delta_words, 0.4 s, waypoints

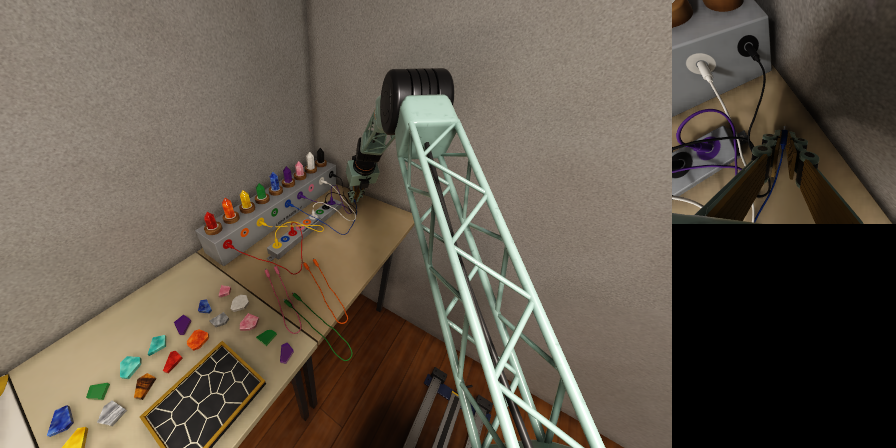R 90 746 1093, -10 91 41, 97 0 23, 11. Base. Head -2 40. Camera 774, 0 64 77, 100 0 0

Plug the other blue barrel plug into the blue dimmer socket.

R right 1 up 2 near 2 tipaway 0 close 11 B500500500
